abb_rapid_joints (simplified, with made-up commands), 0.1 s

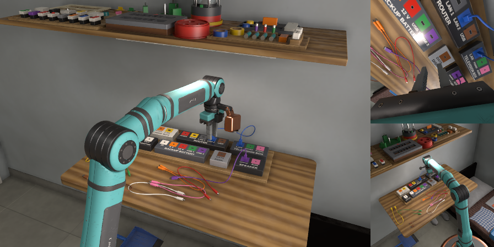R joints -2 12 83 -3 85 98, 779 9 161, -1 -6 -100, 99 -11 0, 26. Base. Camera -248 -594 864, 71 52 -48, 59 -81 1
MoveAbsJ [-1.7,11.8,83.4,-3.3,85.0,98.5], v10, fine, tool0;
g_MoveTo 25.7;
Set_base [0.0,0.0,0.0];

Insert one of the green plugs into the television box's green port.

MoveAbsJ [-5.5,7.6,88.8,-2.1,82.9,75.8], v300, fine, tool0;
Set_base [0.0,0.1,0.0];
